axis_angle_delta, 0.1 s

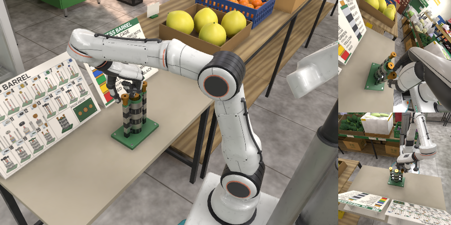R 548 -118 235, -1 0 -100, -50 -87 0, 20, tips 21 37 177, 22 95 178, 9 61 102, -14 57 89, -31 56 80. Base. Camera 73 635 959, 27 -69 -67, -91 -41 6

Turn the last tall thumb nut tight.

position: 0.0 0.0 0.1; rotation: 0.00 -0.02 1.00 19.0; gripper: 2.0; thumb: 0.0 0.1 0.0; index: 0.0 0.0 0.0; middle: -0.1 0.1 0.3; ring: 0.0 0.0 0.3; little: 0.1 -0.1 0.4
base: 0.0 0.0 0.0
